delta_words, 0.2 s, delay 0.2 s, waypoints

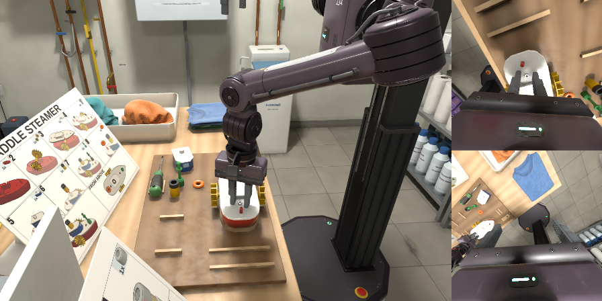R 26 178 1105, 0 100 0, 47 0 88, 110. L 34 534 621, 0 100 0, -95 0 33, 24. Base. Camera 615, 0 53 85, 100 0 0

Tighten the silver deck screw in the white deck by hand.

R right 0 tipaway 0 L up 12 near 1 ccw 37 close 8 B500500500
